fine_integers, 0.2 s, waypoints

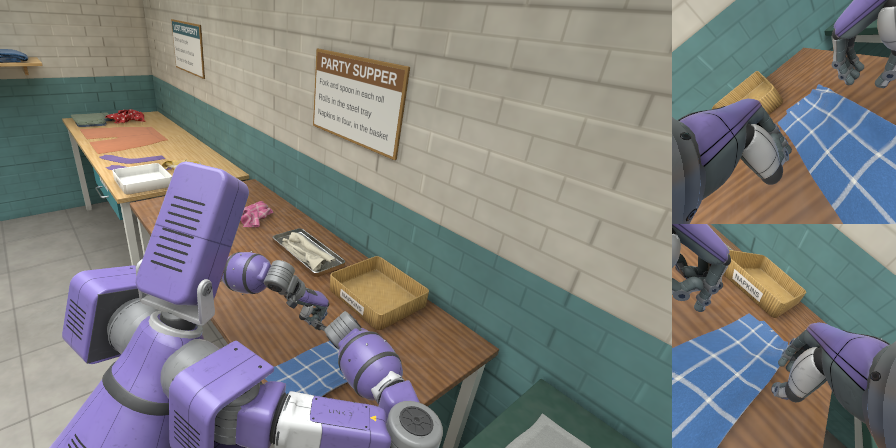R 495 -190 89, 2 5 -100, 100 -2 2, 28, tips 15 25 124, 21 69 126, 4 68 126, -12 69 121. L 530 -21 88, 0 -6 -100, -91 42 -2, 0, tips 21 -44 80, 17 -48 125, 6 -44 75, -10 -40 66. Base. Camera -230 -598 937, 72 51 -46, 60 -79 7
49523,-18995,8904,-22310,-21845,-785,2806,1491,2549,12408,2082,6869,12555,369,6839,12555,-1233,6873,12143,53050,-2111,8786,16730,-26222,719,0,2129,-4424,8012,1715,-4805,12458,627,-4350,7472,-1004,-4007,6619,0,0,0

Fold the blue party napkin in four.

49184,-18702,8704,-22567,-21561,-778,2811,1488,2560,12408,2095,6873,12561,369,6910,12532,-1281,6911,12114,52952,-2085,8686,16726,-26222,713,0,2125,-4417,7987,1677,-4833,12480,626,-4349,7461,-1006,-4008,6609,2,-3,3
